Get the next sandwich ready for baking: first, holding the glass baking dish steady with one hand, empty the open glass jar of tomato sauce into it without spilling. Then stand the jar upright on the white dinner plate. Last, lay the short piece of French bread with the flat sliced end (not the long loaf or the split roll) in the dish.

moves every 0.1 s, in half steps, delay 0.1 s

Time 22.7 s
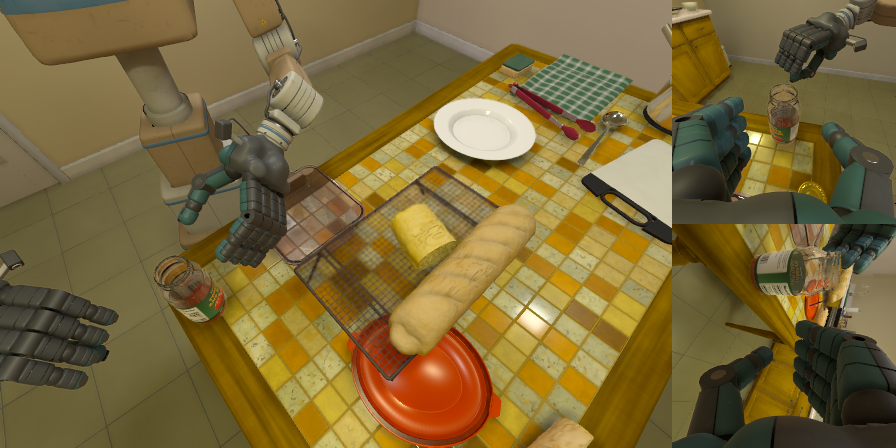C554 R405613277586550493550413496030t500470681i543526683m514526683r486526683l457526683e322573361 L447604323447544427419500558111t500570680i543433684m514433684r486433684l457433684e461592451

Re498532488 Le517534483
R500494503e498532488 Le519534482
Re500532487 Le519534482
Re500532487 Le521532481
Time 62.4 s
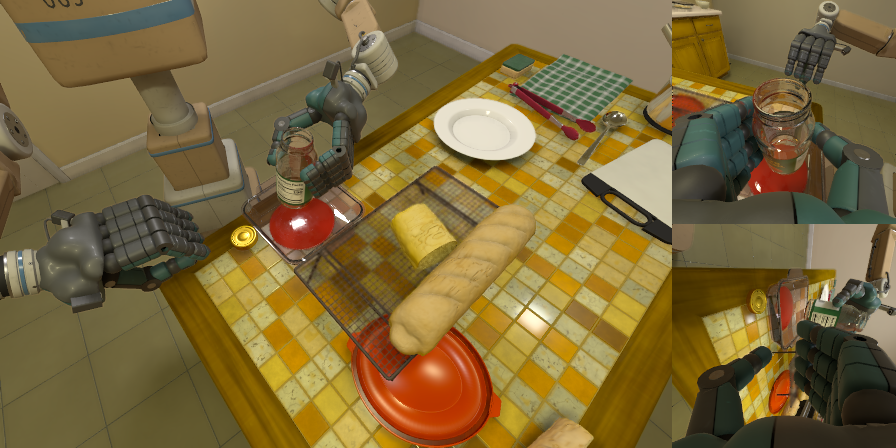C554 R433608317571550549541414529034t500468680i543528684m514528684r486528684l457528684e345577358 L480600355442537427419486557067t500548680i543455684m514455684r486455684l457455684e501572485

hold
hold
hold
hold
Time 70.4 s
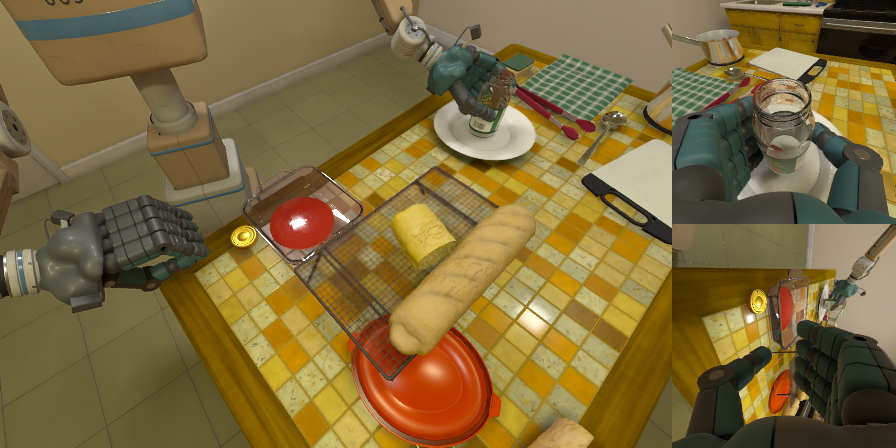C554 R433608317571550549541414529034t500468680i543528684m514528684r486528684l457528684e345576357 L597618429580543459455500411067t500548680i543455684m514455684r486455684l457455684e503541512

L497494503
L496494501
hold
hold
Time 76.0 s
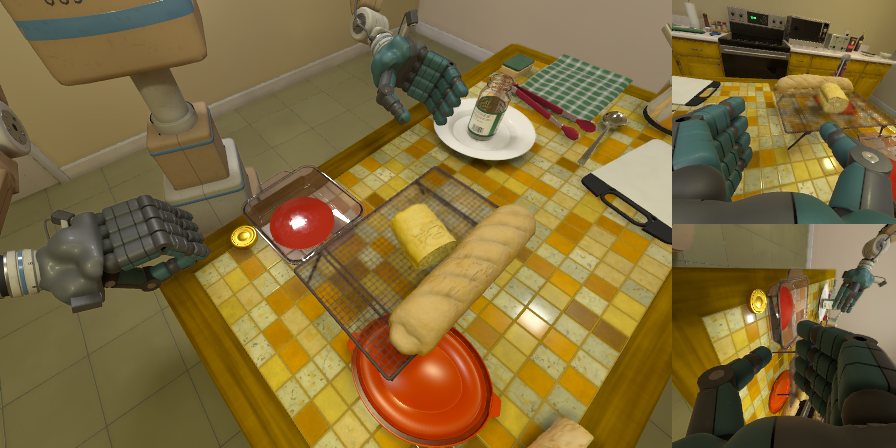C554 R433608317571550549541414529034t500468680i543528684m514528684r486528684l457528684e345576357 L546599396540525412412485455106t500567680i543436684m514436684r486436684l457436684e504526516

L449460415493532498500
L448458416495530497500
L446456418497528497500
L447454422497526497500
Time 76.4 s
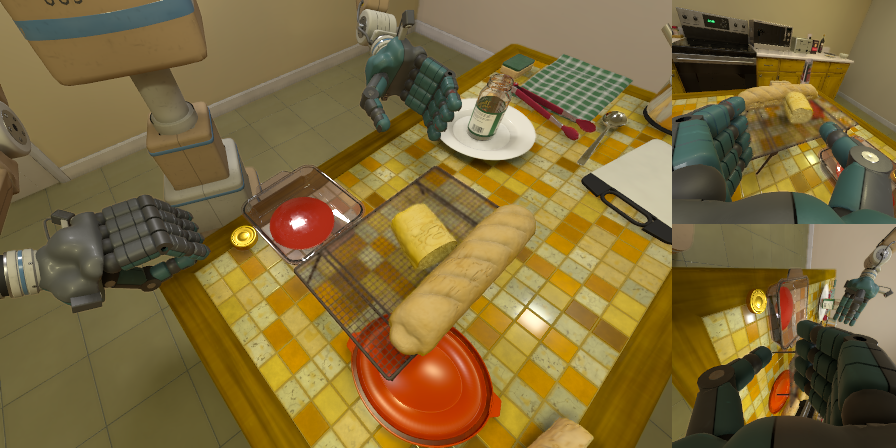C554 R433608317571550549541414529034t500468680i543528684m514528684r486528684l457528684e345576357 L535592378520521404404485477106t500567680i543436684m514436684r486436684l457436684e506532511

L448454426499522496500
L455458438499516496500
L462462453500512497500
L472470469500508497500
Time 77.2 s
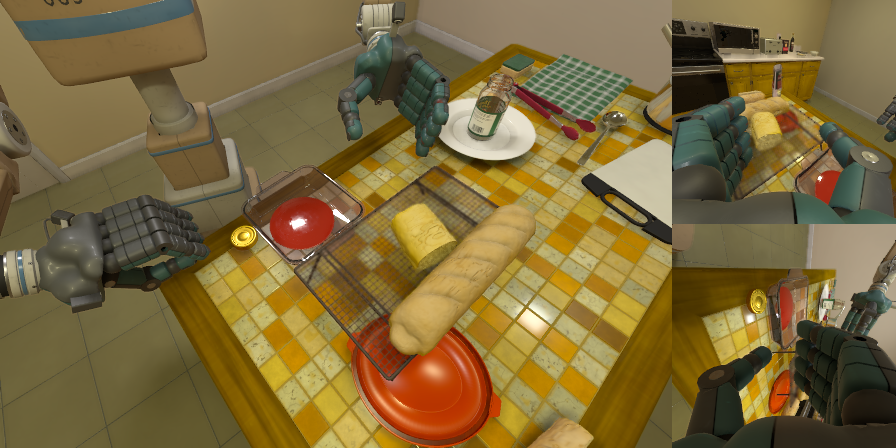C554 R433608317571550549541414529034t500468680i543528684m514528684r486528684l457528684e345576358 L523582359503521402401489494106t500567680i543436684m514436684r486436684l457436684e510539502

hold
hold
hold
L492500506504500499500
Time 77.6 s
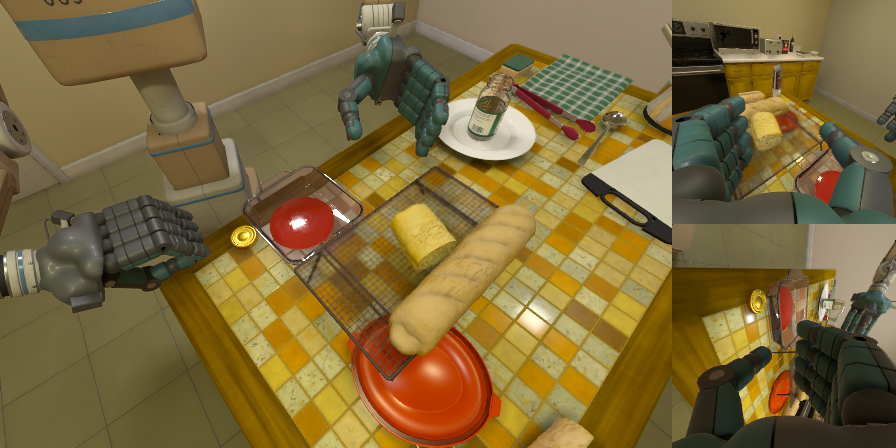C554 R433608317571550549541414529034t500468680i543528684m514528684r486528684l457528684e345576357 L523582359503520402401489494106t500567680i543436684m514436684r486436684l457436684e510540502

L490524513516500500500
L489548522526500500500
L489550524527500501500
L489530519518500501500
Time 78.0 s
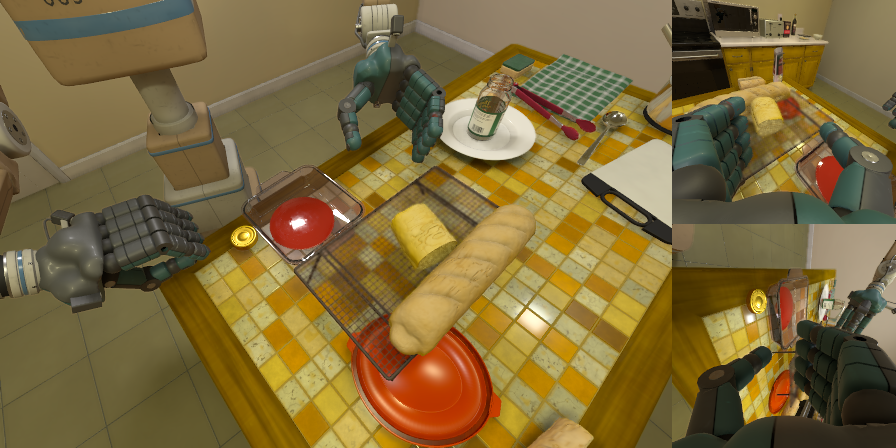C554 R433608317571550549541414529034t500468680i543528684m514528684r486528684l457528684e345576357 L523590361503533406401490493106t500567680i543436684m514436684r486436684l457436684e510540502

L490506510
hold
hold
L493492503
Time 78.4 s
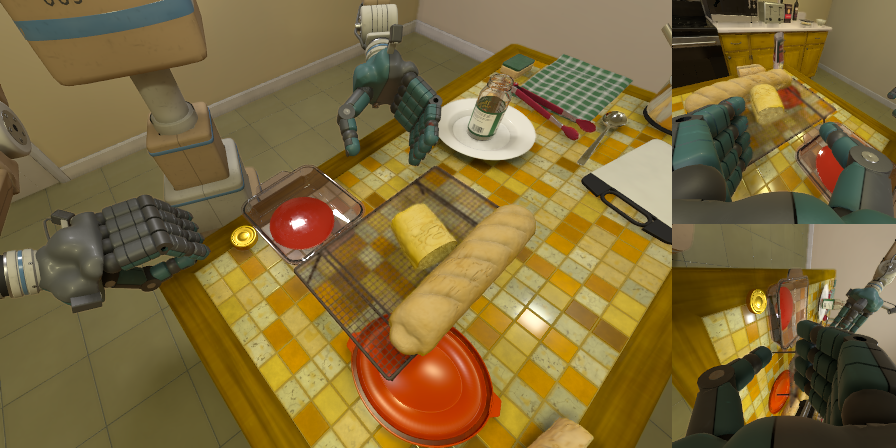C554 R433608317571550549541414529034t500468680i543528684m514528684r486528684l457528684e345576357 L522593363503538408401490493106t500567680i543436684m514436684r486436684l457436684e510540502

hold
hold
hold
hold
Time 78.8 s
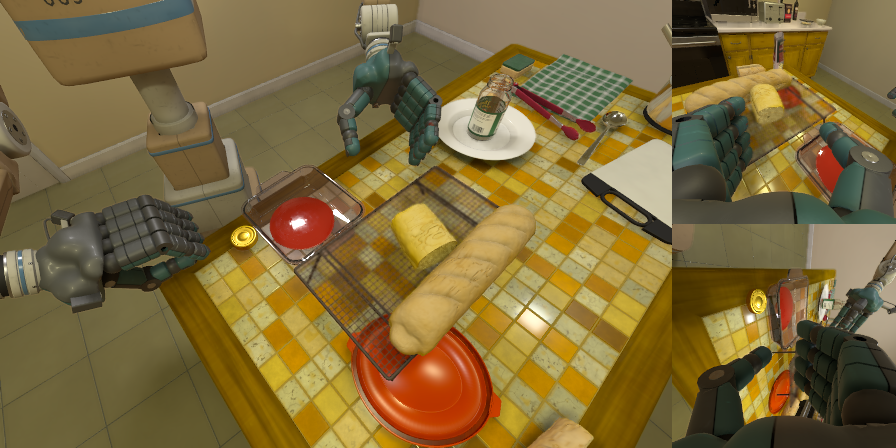C554 R433608317571550549541414529034t500468680i543528684m514528684r486528684l457528684e345576357 L522593363503538408401490493106t500567680i543436684m514436684r486436684l457436684e510540502

L492492496503500497500
L491494489507500497500
L493496475511498494500
L494498464517498492500
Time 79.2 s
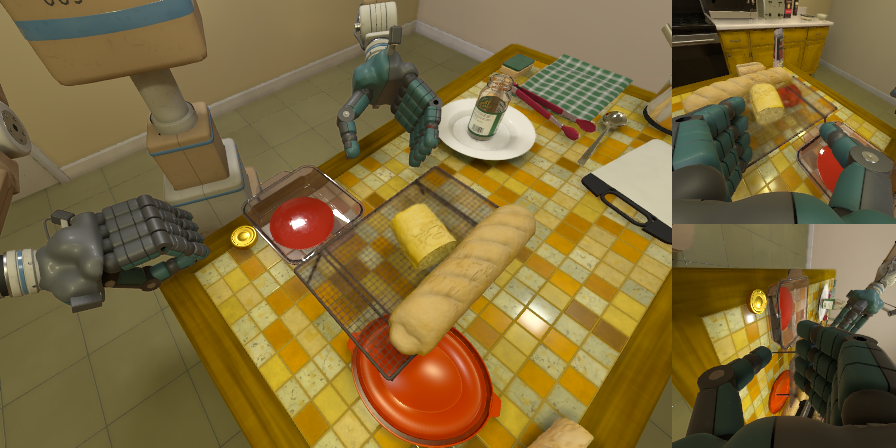C554 R433608317571550549541414529034t500468680i543528683m514528684r486528683l457528684e345576357 L522594361503541409401491492106t500567680i543436684m514436684r486436684l457436684e510541501

L498498453521496488500
L503496449526492484500
L505490449527486483500
L505484452529484482500
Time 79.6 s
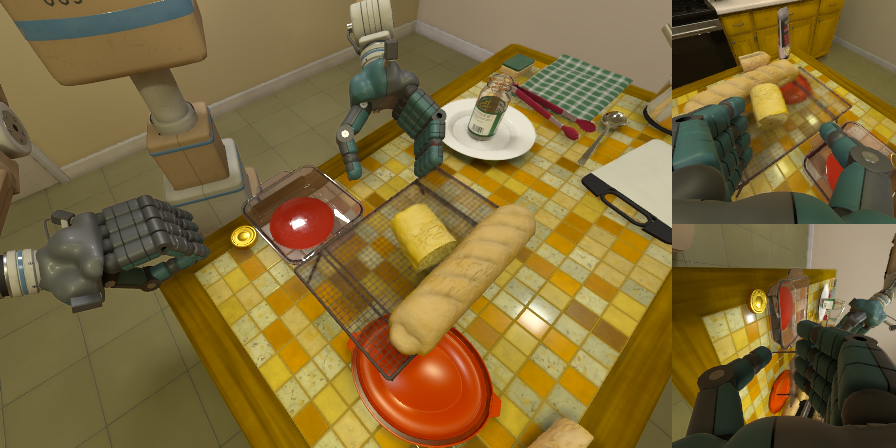C554 R433608317571551549541414529034t500468680i543528684m514528684r486528684l457528684e345576357 L523594350512555417401503487106t500567680i543436684m514436684r486436684l457436684e510554491

L504478458529482482500
L504474466526480484500
L498474476523480487500
L496476485517484489500
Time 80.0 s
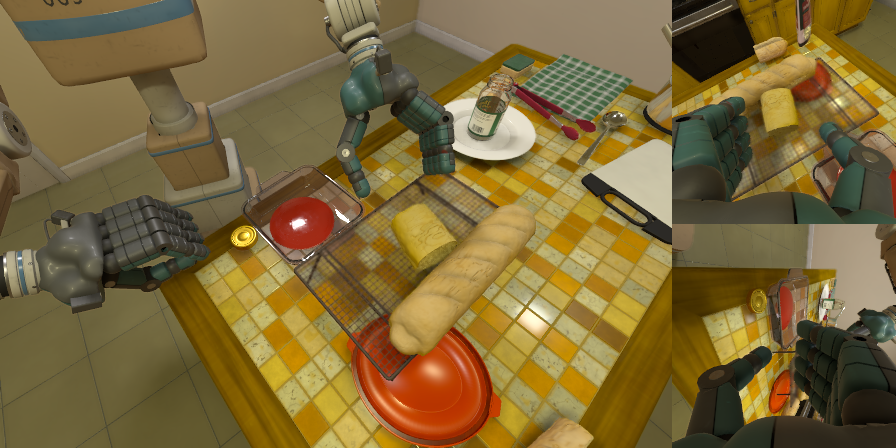C554 R433608317571551549541414529034t500468680i543528684m514528684r486528684l457528684e345576358 L525590341530567432405518476106t500567680i543436684m514436684r486436684l457436684e506569469

L494482492512490493500
L496488498507494497500
L497494500504496499500
L498496501502498499500
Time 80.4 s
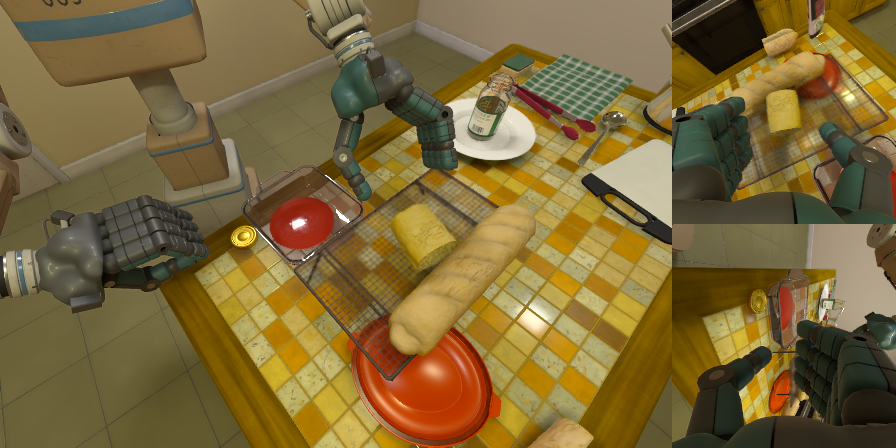C554 R433608317571550549541414529034t500468680i543528684m514528684r486528683l457528684e345576358 L524588340537571440407524471106t500567680i543436684m514436684r486436684l457436684e502576456

hold
hold
L497496503
hold
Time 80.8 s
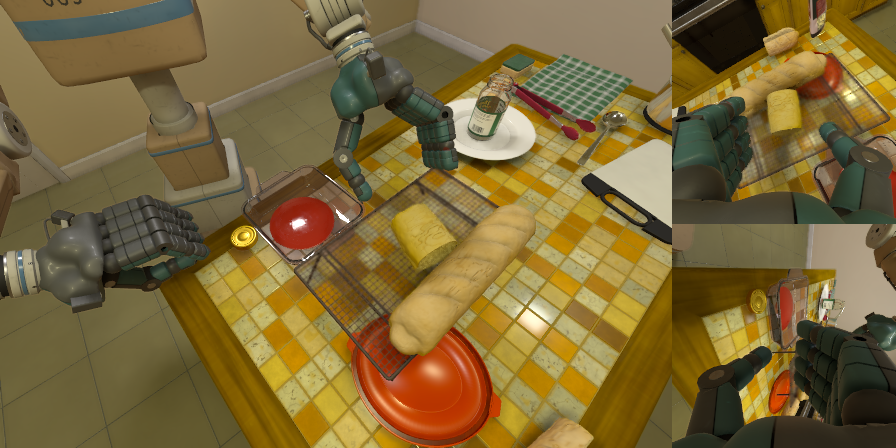C554 R433608317571550549541414529034t500468680i543528684m514528684r486528684l457528684e345576358 L524588339538571440408524471106t500567680i543436684m514436684r486436684l457436684e502576454

hold
L498498501
hold
hold
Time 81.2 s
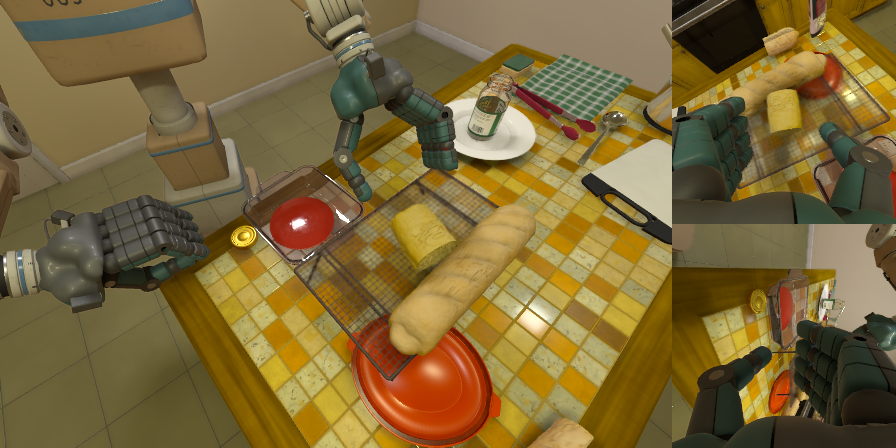C554 R433608317571550549541414529034t500468680i543528684m514528684r486528684l457528684e345576358 L524588339538571440408524471106t500567680i543436684m514436684r486436684l457436684e502576454

hold
hold
hold
hold
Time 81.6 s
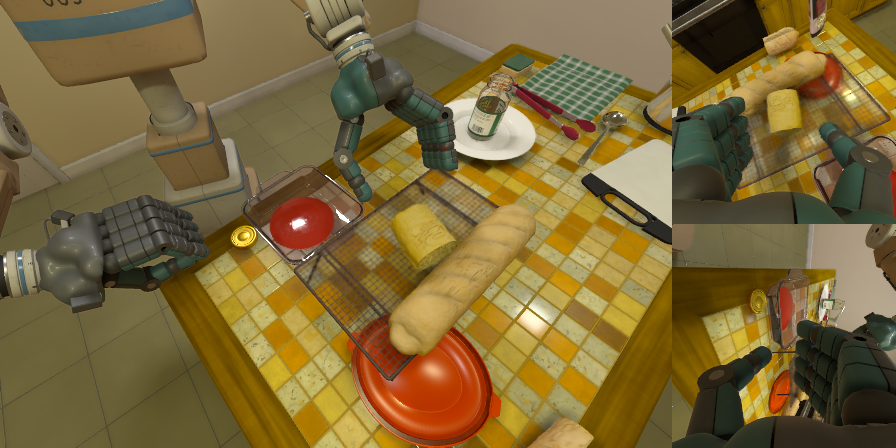C554 R433608317571550549541414529034t500468680i543528684m514528684r486528684l457528684e345576358 L524588339538571440408524471106t500567680i543436684m514436684r486436684l457436684e501576454

hold
L499500498
L502504496
L505512491
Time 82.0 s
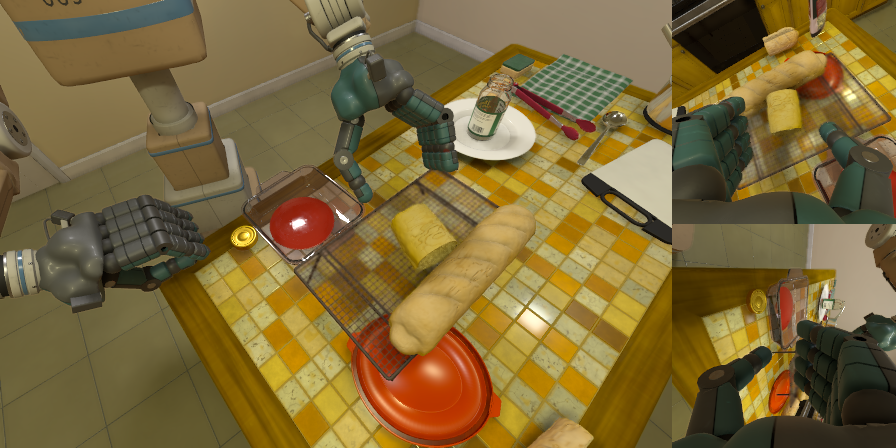C554 R433608317571550549541414529034t500468680i543528684m514528684r486528684l457528684e345576358 L525589339538571440408524471106t500567680i543436684m514436684r486436684l457436684e501577454

L507518484
L511528478
L513534474
L516536472
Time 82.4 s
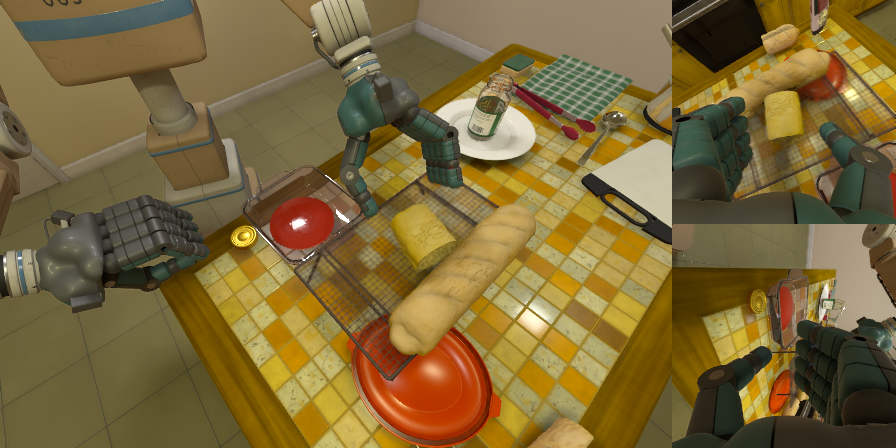C554 R433608317571551549541414529034t500468680i543528684m514528684r486528684l457528684e345576358 L527594335537571440407524471106t500567680i543436684m514436684r486436684l457436684e498580451

L516538472
L516538472
L514536473
L512530477
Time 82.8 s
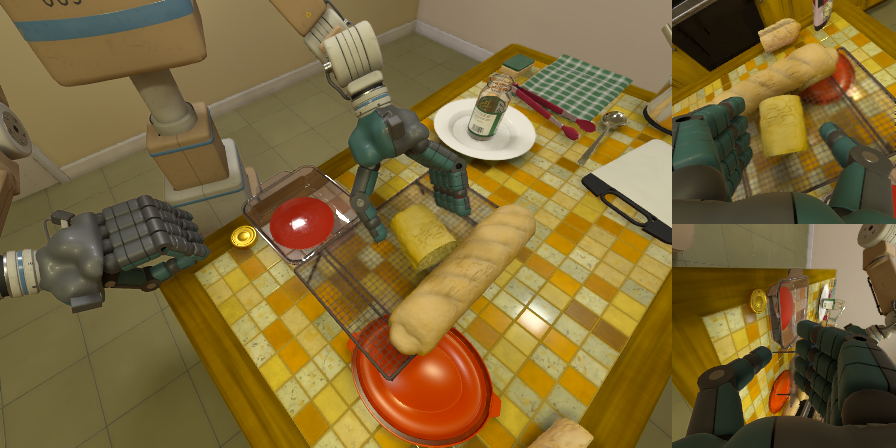C554 R433608317571551549541414529034t500468680i543528683m514528683r486528684l457528683e345576358 L531603328537571440407524471106t500567680i543436684m514436684r486436684l457436684e494583446

L510522484
L507512489
L502506493
hold
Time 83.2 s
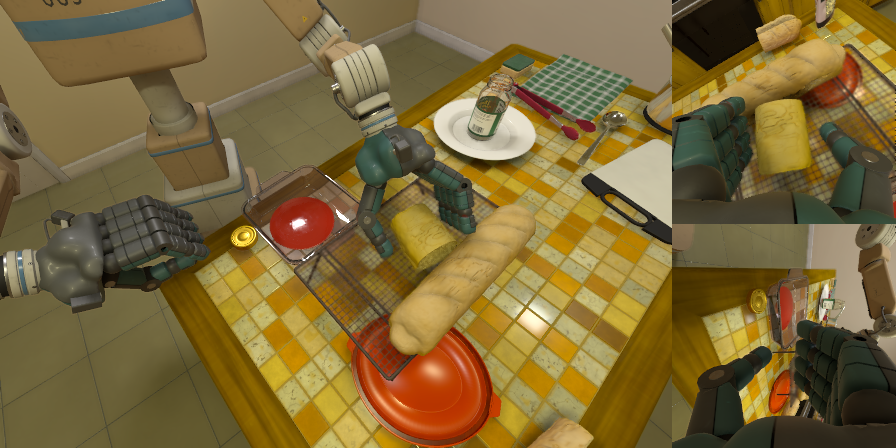C554 R433608317571550549541414529034t500468680i543528684m514528684r486528683l457528684e345576358 L534609324537571440407524471106t500567680i543436684m514436684r486436684l457436684e491585442

hold
hold
L498496501
Lt500499500i500501500m500501500r500501500l500501500
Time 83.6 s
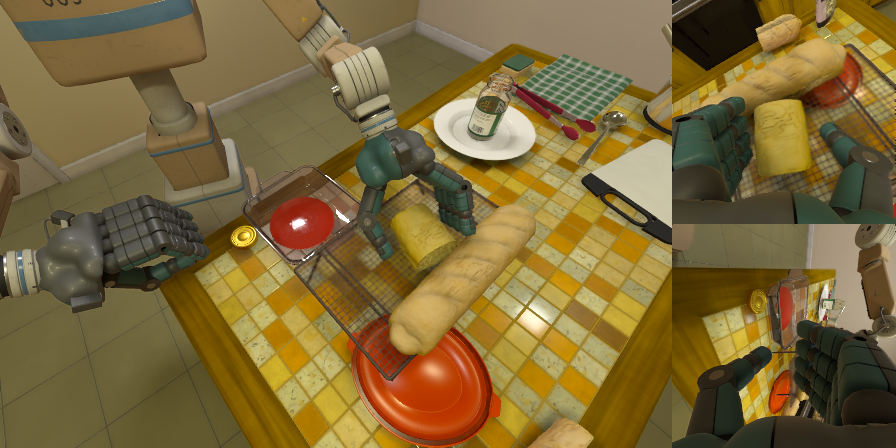C554 R433608317571550549541414529034t500468680i543528684m514528684r486528684l457528684e345576358 L534609324538571440408524471106t500567680i543436684m514436684r486436684l457436684e491585442

Lt500493500i500507500m500507500r500507500l500507500
Lt500488500i500511500m500511500r500511500l500511500
Lt500488500i500511500m500511500r500511500l500511500
Lt500488500i500511500m500511500r500511500l500511500
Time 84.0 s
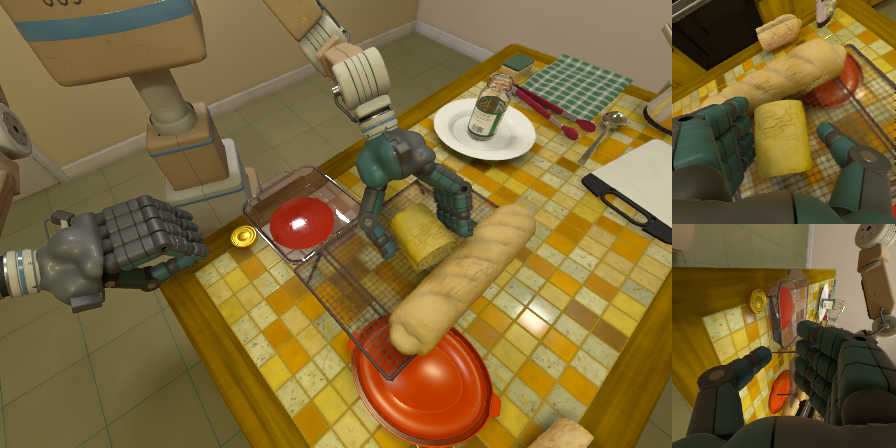C554 R433608317571550549541414529034t500468680i543528684m514528684r486528684l457528684e345576358 L534609324538571440408524471093t500561680i543443684m514443684r486443684l457443684e491585442

Lt500488500i500512500m500512500r500512500l500512500
Lt500488500i500511500m500511500r500511500l500511500
Lt500497500i500501500m500501500r500501500l500501500
Lt500495499i500501499m500501499r500501499l500501499
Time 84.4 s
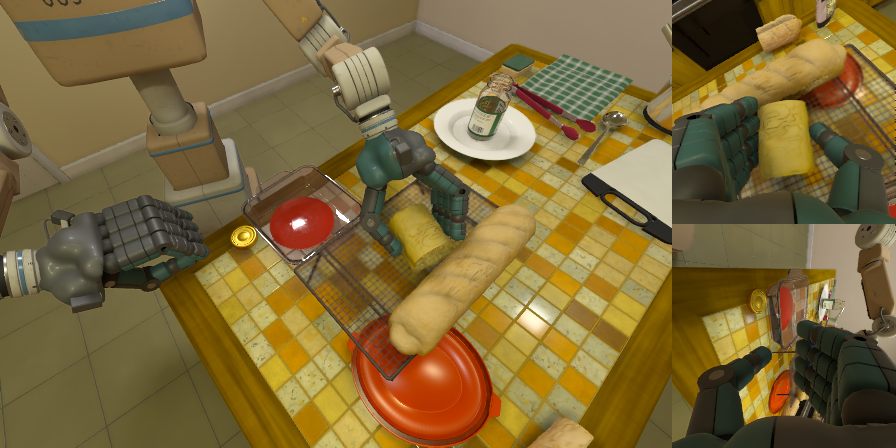C554 R433608317571550549541414529034t500468680i543528684m514528684r486528684l457528684e345576358 L534609324538571440408524471070t500550681i543455684m514455684r486455684l457455684e491585442

Lt500495499i500502499m500502499r500502499l500502499
hold
hold
Li500502500m500502500r500502500l500502500
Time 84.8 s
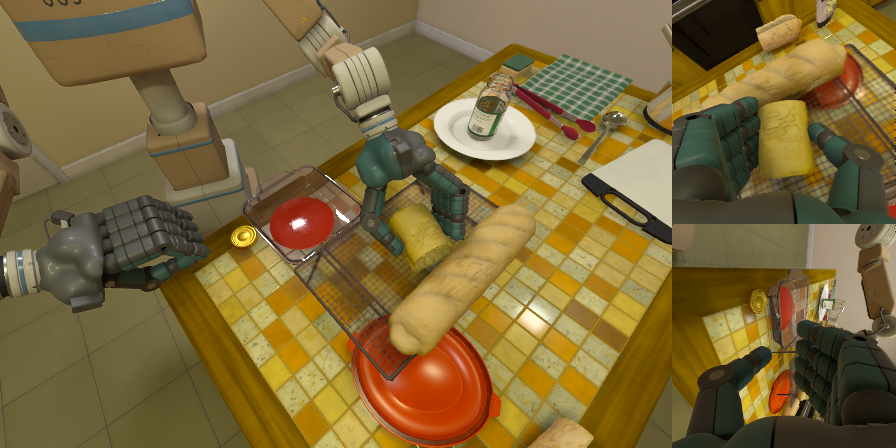C554 R433608317571550549541414529034t500468680i543528684m514528684r486528684l457528684e345576358 L534609324538571440408524471068t500548680i543455683m514455683r486455683l457455683e491585442

hold
L495492504
L495486507
L493476511
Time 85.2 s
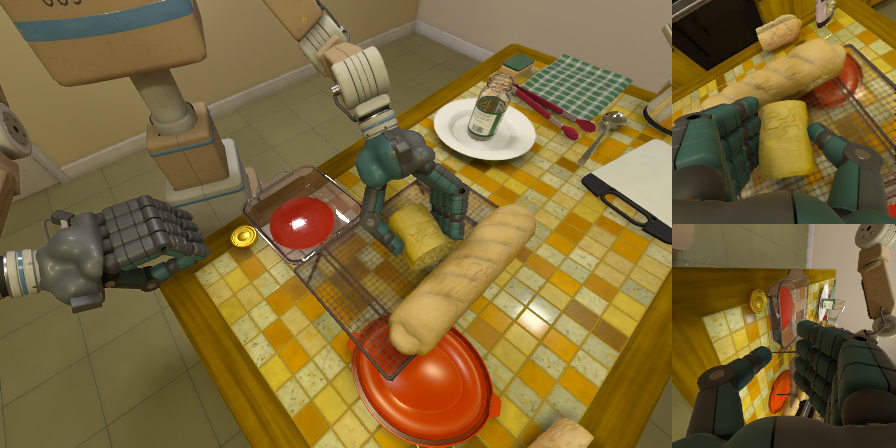C554 R433608317571550549541414529034t500468680i543528684m514528684r486528684l457528684e345576358 L534609324538571440408524471067t500548680i543455683m514455683r486455683l457455683e491585442

L489464514
L487458518
L485456520
L488464517
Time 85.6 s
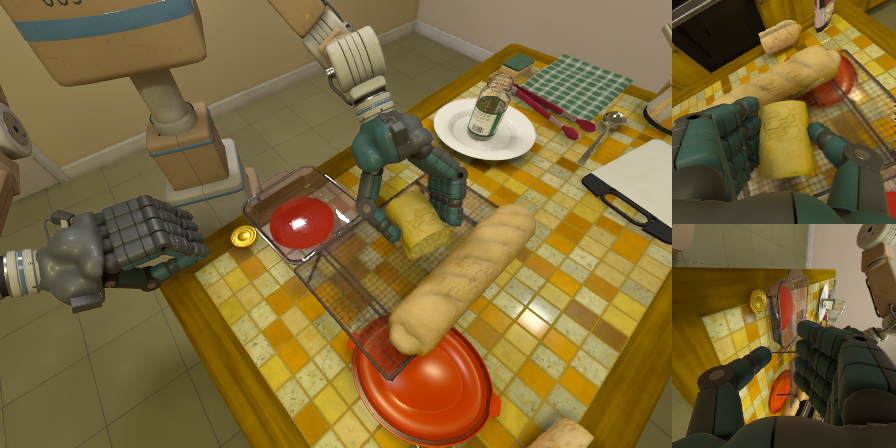C554 R433608317571550549541414529034t500468680i543528684m514528684r486528684l457528683e345576358 L532602327538571440408524471067t500548680i543455683m514455683r486455683l457455683e493583444

L492472512
L495484507t500497500
Lm500502500r500502500
Li500502500l500502500
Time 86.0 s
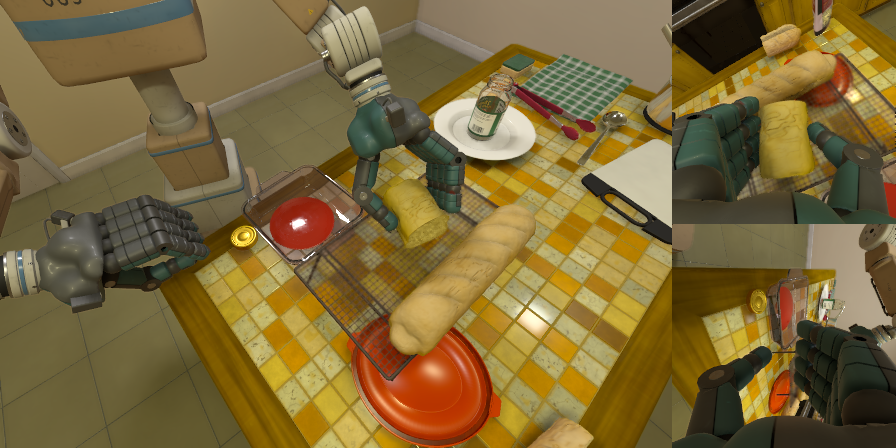C554 R433608317571550549541414529034t500468680i543528684m514528684r486528684l457528684e345576358 L531598329538571440408524471067t500548680i543455683m514455683r486455683l457455683e495582446

L497494503t500497500
hold
Lt500497500
hold
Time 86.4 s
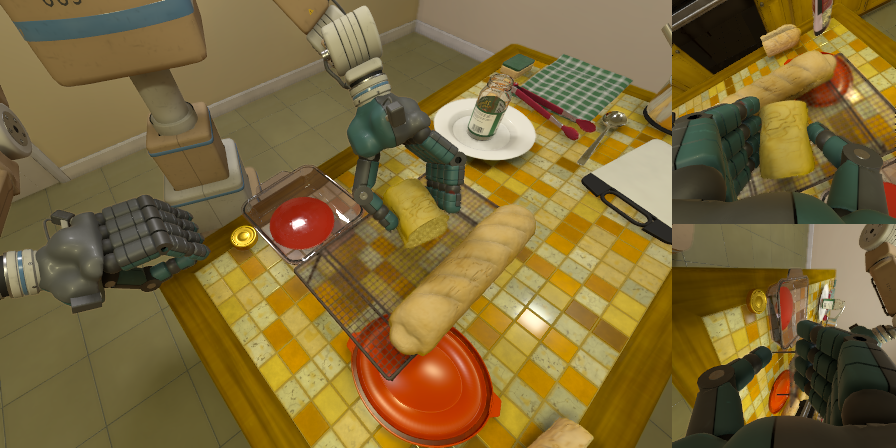C554 R433608317571550549541414529034t500468680i543528684m514528683r486528684l457528684e345576358 L531598329538571440408524471065t500547680i543456683m514456683r486456683l457456683e496581446

Lt500497500
Li500502500m500502500r500502500l500502500
L494496502500502500500t500497500
L488498504500504500500
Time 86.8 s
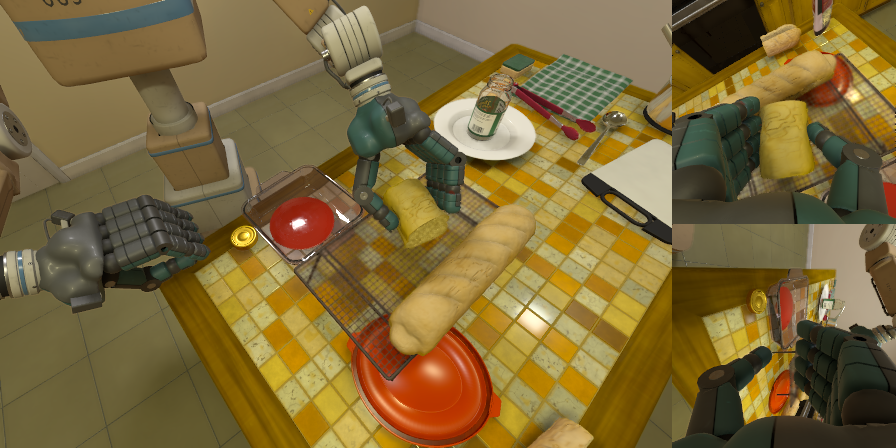C554 R433608317571550549541414529034t500468680i543528684m514528684r486528684l457528684e345576358 L530598329537571440407524471064t500547680i543457683m514457683r486457683l457457683e496581446

L479498509500508500500t500496500
L464502513502516499500
L448506519502524499500
L433510526500530500500i500502500m500502500r500502500l500502500
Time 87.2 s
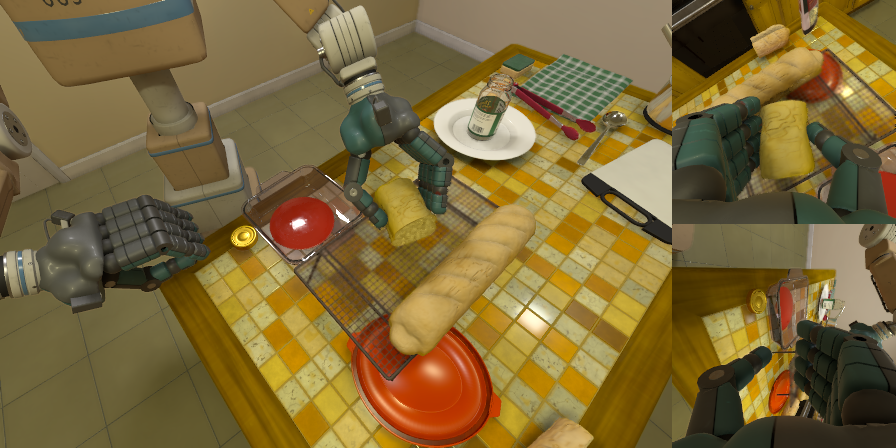C554 R433608317571550549541414529034t500468680i543528684m514528684r486528684l457528684e345576358 L525599331532571438405525479063t500546680i543457683m514457683r486457683l457457683e495582449

L423512529501534502500
L417512531503536500500
L416512532501538502500
L415514535501538502500
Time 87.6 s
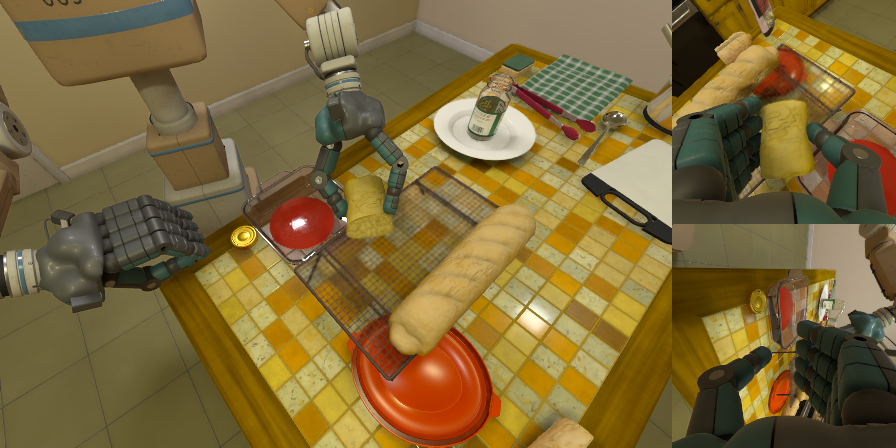C554 R433608317571550549541414529034t500468680i543528684m514528684r486528684l457528684e345576358 L509602337516572432403526504062t500545680i543458683m514458683r486458683l457458683e494584458

L415516538501538502500t500498500
L413516539500538503500
L418518538500538503500
L428524535500534503500
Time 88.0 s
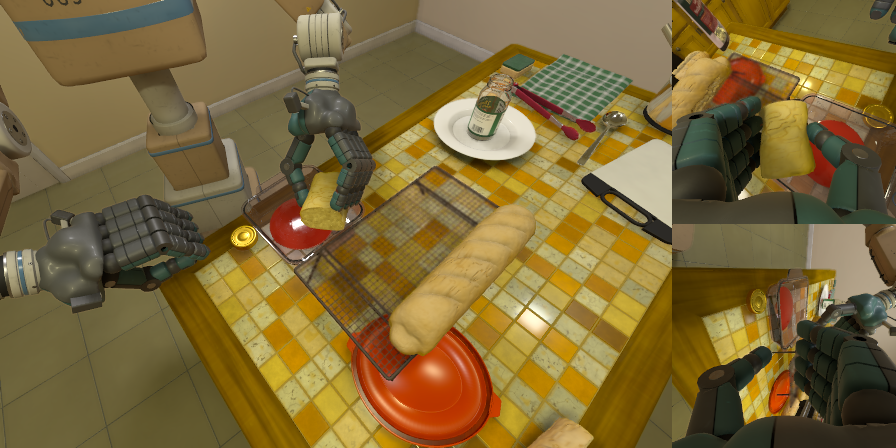C554 R433608317571550549541414529034t500468680i543528684m514528684r486528684l457528684e345576358 L490606345497572430408525530062t500546680i543458683m514458683r486458683l457458683e491586468

L440530528500528503500t500498500
L455538521500520503500
L471546515500512503500
L485552510
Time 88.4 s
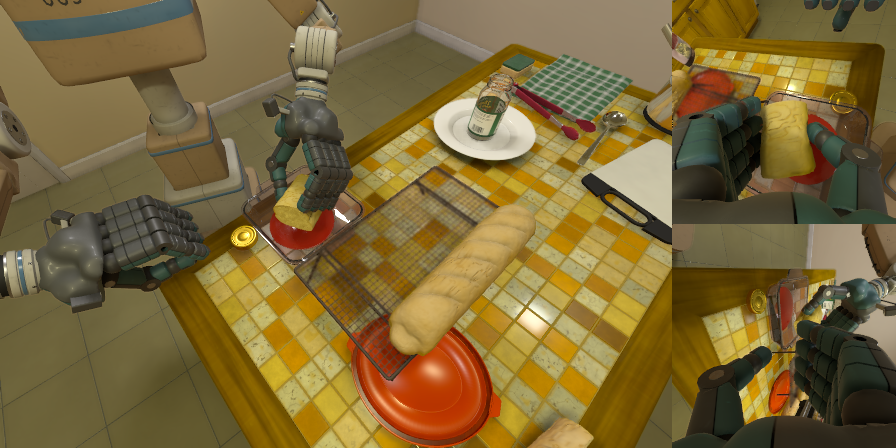C554 R433608317571550549541414529034t500468680i543528684m514528684r486528684l457528684e345576358 L479614350484571432415524546062t500546680i543458683m514458683r486458683l457458683e485590474

L491550505498502501500
L494546505
L495534504
L497522503
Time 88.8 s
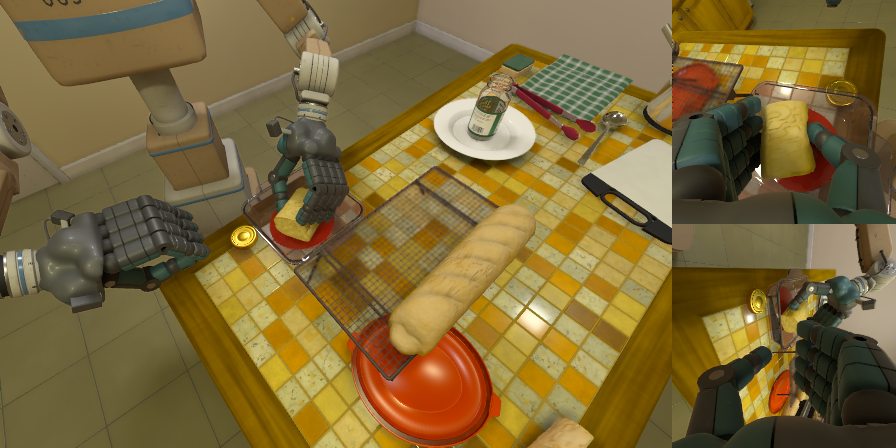C554 R433608317571550549541414529034t500468680i543528684m514528684r486528684l457528684e345576358 L478625351482571431415524547062t500546680i543458683m514458683r486458683l457458683e477594477

L497514503
L497506503
hold
hold
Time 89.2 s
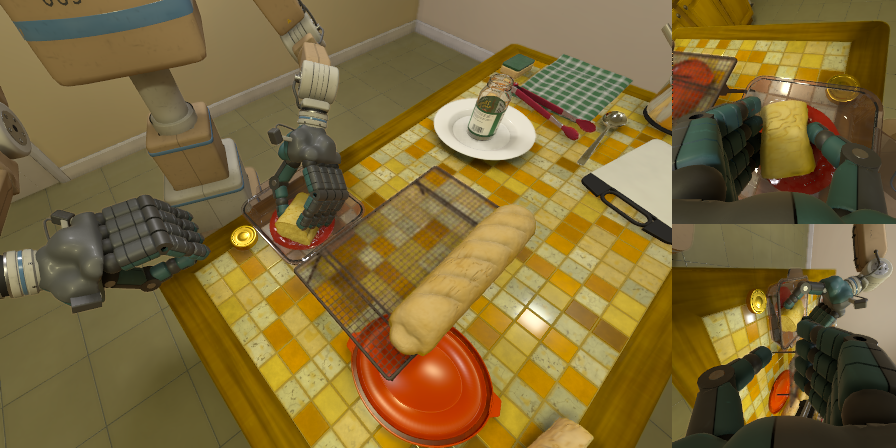C554 R433608317571550549541414529034t500468680i543528684m514528684r486528684l457528684e345576358 L477629351482571431415524547062t500546680i543458683m514458683r486458683l457458683e474596477

hold
Lt500501500i500499500m500499500r500499500l500499500
Lt500506500i500493500m500493500r500493500l500493500
Lt500512500i500488500m500488500r500488500l500488500
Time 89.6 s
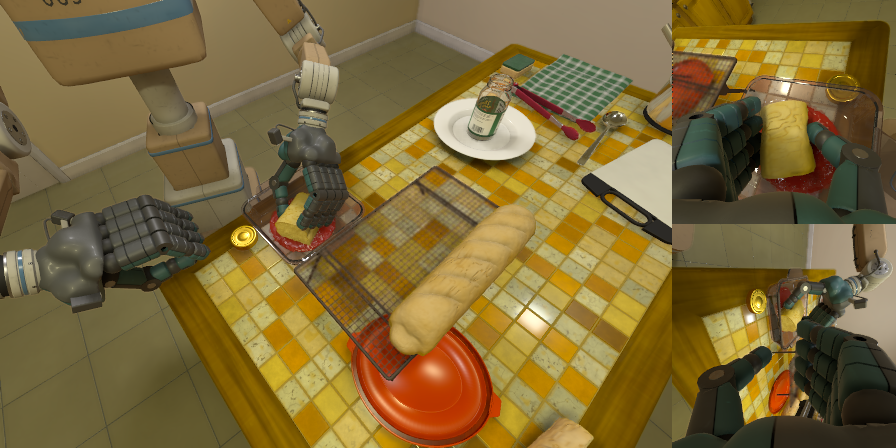C554 R433608317571550549541414529034t500468680i543528684m514528683r486528684l457528684e345576358 L477629351482571432415524547064t500547680i543457683m514457683r486457683l457457683e474596477

Lt500512500i500488500m500488500r500488500l500488500
Lt500510500m500491500r500491500
L498498501t500506500m500496500r500496500
Lt500503500
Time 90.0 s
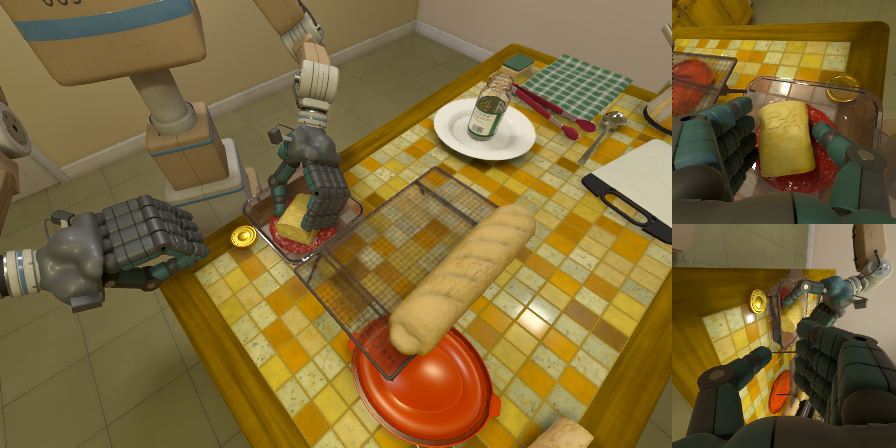C554 R433608317571550549541414529034t500468680i543528684m514528684r486528684l457528684e345576358 L477629351482571432415524547086t500557681i543445683m514445683r486445683l457445683e474596477

Lt500501500
hold
hold
L498490504
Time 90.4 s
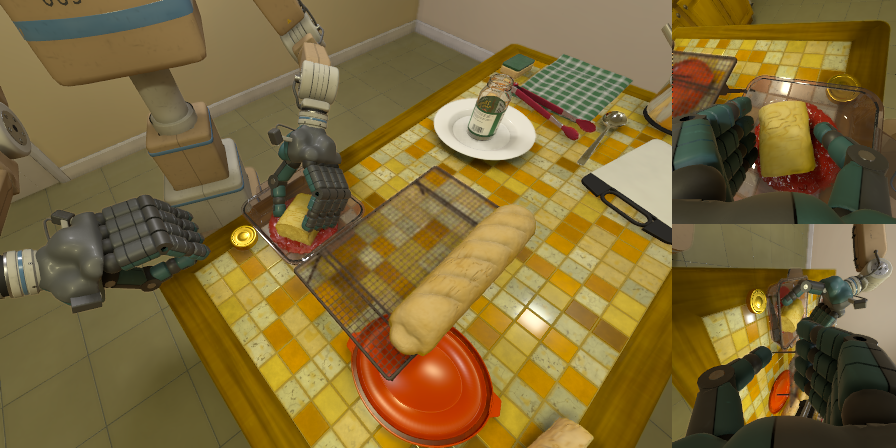C554 R433608317571550549541414529034t500468680i543528684m514528684r486528684l457528684e345576358 L477629351482571432415524547088t500559681i543445683m514445683r486445683l457445683e474596477

L498484507
L499472508
L500460513
L504442517
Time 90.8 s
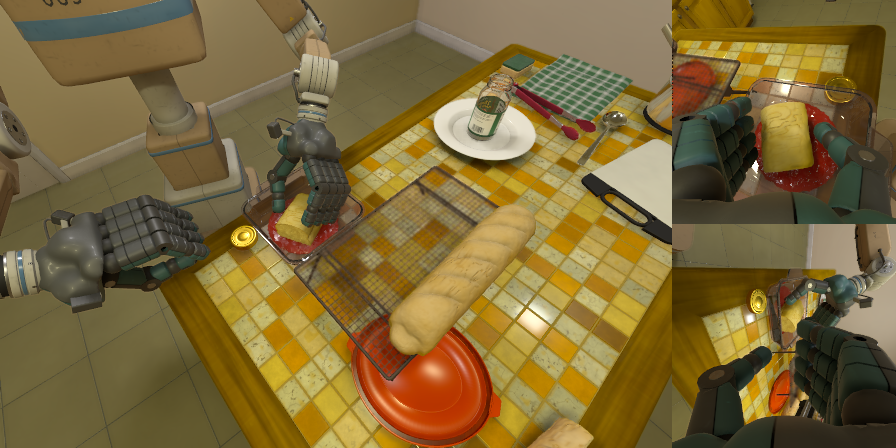C554 R433608317571550549541414529034t500468680i543528684m514528684r486528684l457528684e345576358 L478625352482571432415524547088t500559681i543445683m514445683r486445683l457445683e476595478

L503430523
L504420527
L505418529
L506424526
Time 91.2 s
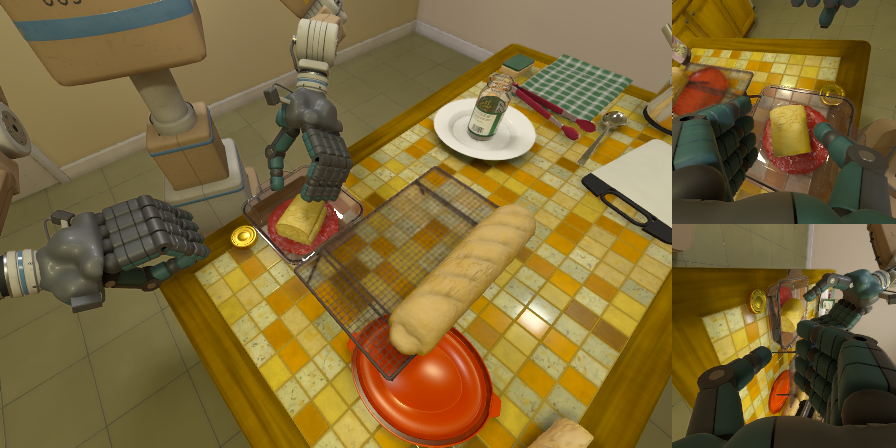C554 R433608317571550549541414529034t500468680i543528684m514528684r486528684l457528684e345576358 L479610357482571432415524547088t500559681i543445683m514445683r486445683l457445683e488585483

L503436523
L501452517500500500500
L499468511
L499482506
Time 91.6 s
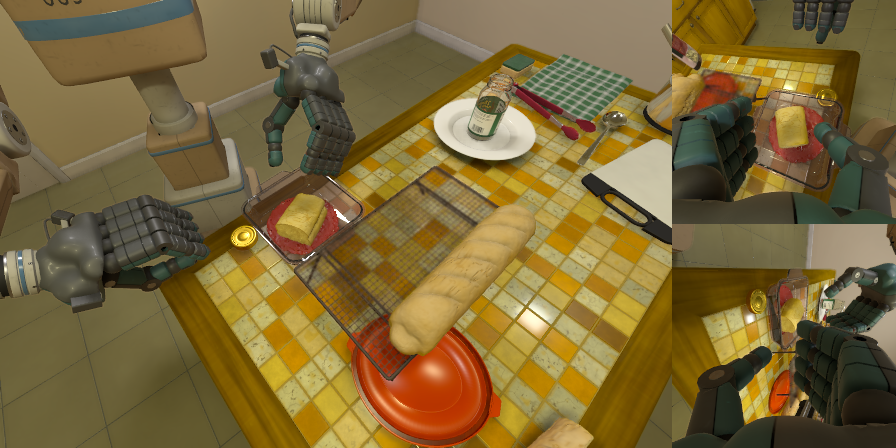C554 R433608317571550549541414529034t500468680i543528683m514528684r486528684l457528684e345576357 L480599361482571432415524547088t500559681i543445683m514445683r486445683l457445683e504567487

hold
hold
hold
hold
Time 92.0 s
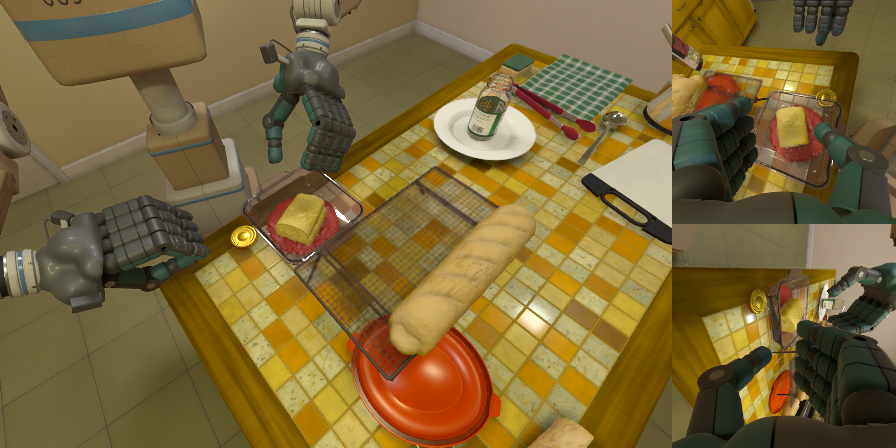C554 R433608317571550549541414529034t500468680i543528684m514528684r486528684l457528684e345576357 L480597362482571432415524547088t500559681i543445683m514445683r486445683l457445683e506563488

hold
hold
hold
hold
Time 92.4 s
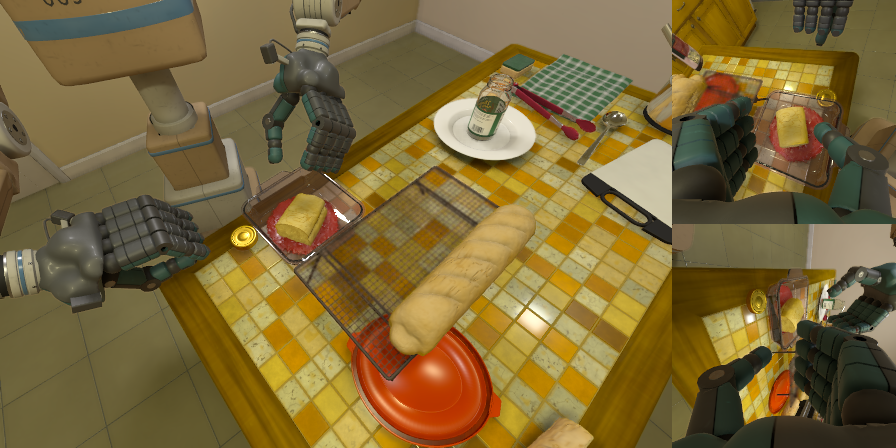C554 R433608317571550549541414529034t500468680i543528684m514528684r486528684l457528684e345576358 L480598362482571432415524547088t500559681i543445683m514445683r486445683l457445683e506563488

hold
hold
hold
hold
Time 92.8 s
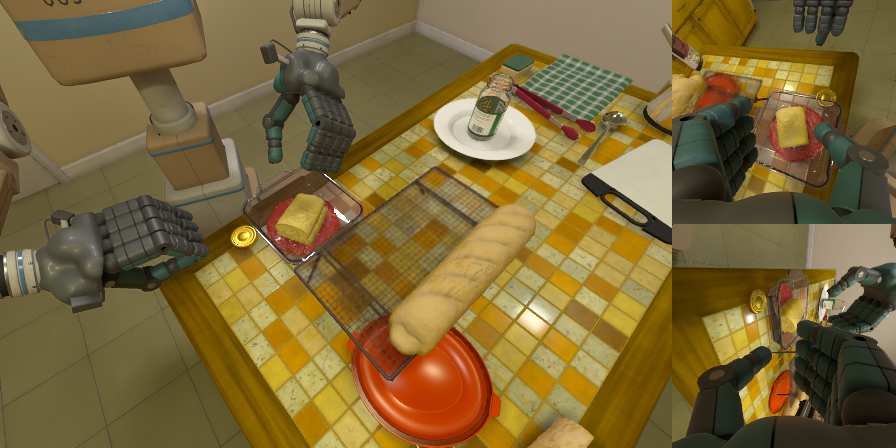C554 R433608317571550549541414529034t500468680i543528684m514528684r486528684l457528684e345576358 L480598362482571432415524547088t500559681i543445683m514445683r486445683l457445683e506563488

hold
hold
hold
hold
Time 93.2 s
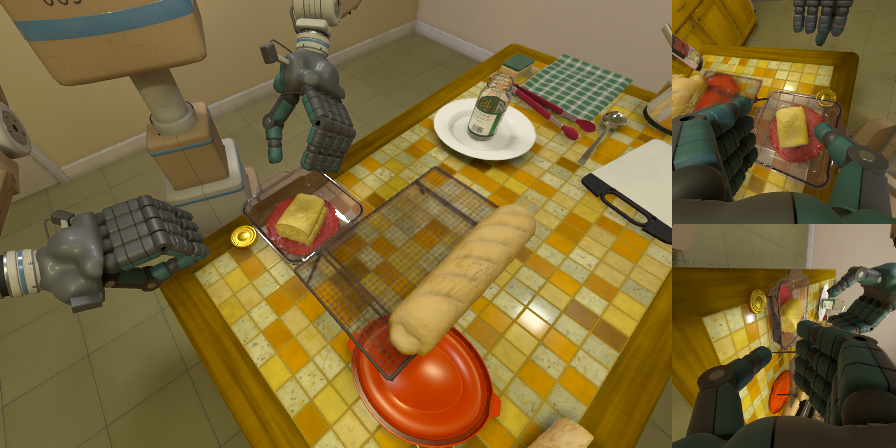C554 R433608317571550549541414529034t500468680i543528684m514528683r486528684l457528683e345576358 L480598362482571432415524547088t500559681i543445683m514445683r486445683l457445683e506563488

hold
hold
hold
hold
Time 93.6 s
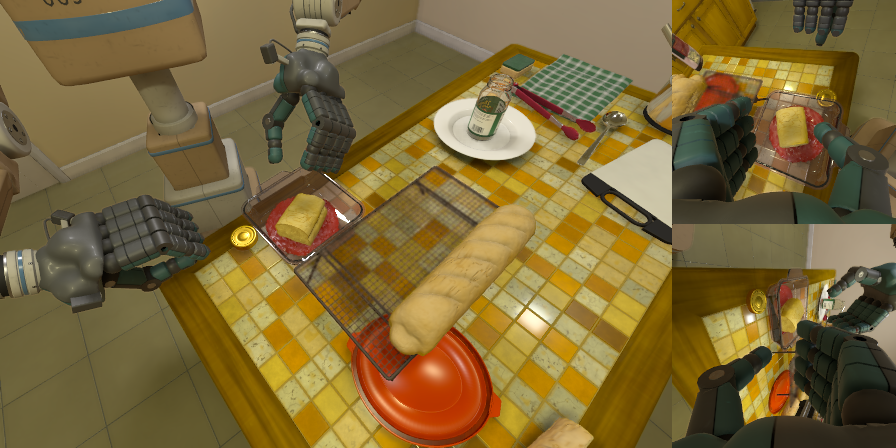C554 R433608317571550549541414529034t500468680i543528684m514528684r486528684l457528684e345576358 L480598362482571432415524547088t500559681i543445683m514445683r486445683l457445683e506563488

hold
hold
hold
hold
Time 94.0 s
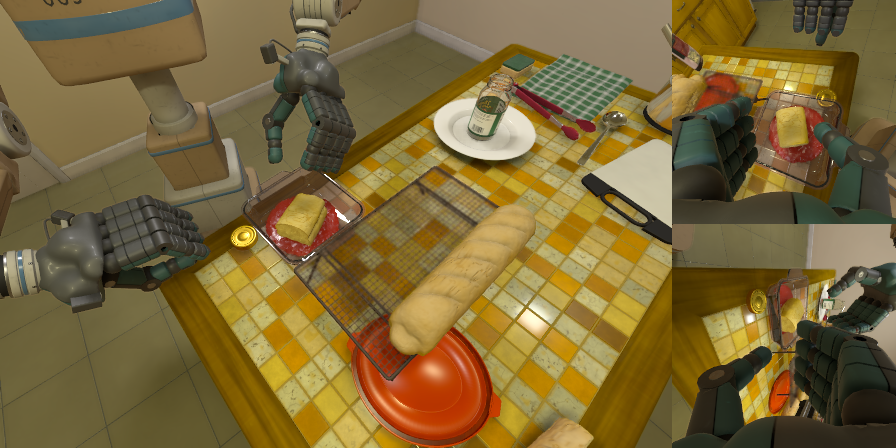C554 R433608317571550549541414529034t500468680i543528684m514528684r486528684l457528684e345576358 L480598362482571432415524547088t500559681i543445683m514445683r486445683l457445683e506563488

hold
hold
hold
hold
